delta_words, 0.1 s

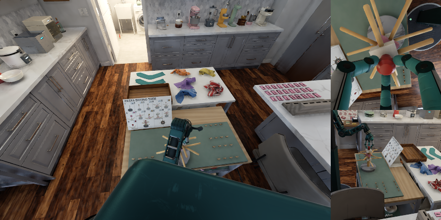R 102 694 355, 0 100 0, -57 0 -82, 31, tips 0 -23 154, 21 12 154, -22 12 154. Base. Head -75 50. Camera 1003, 0 77 64, 100 0 0

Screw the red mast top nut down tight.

R left 1 down 1 near 1 tipnear 1 cw 20 close 15t500506495i490495493m512493492 B500500500
